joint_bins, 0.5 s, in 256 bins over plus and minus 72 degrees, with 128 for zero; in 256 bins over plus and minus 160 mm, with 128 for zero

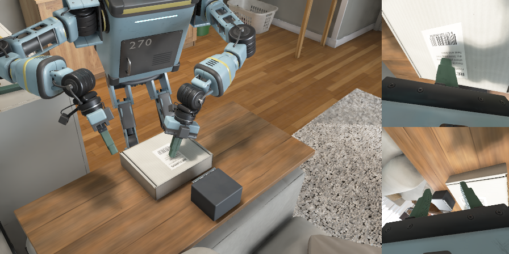R joints 101 68 -79 112 73 -62 -42, 552 -319 190, 48 20 -86, -88 8 -47, 60. L joints 109 2 -105 72 88 -49 58, 543 -117 79, 15 -39 -91, 26 90 -35, 0. Torso joints 424. Base. Camera 1324 -477 866, -69 38 -62, 46 89 3

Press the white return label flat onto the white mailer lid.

133 124 131 111 146 117 116 139 129 128 124 137 123 131 139 1 129 128 128 128
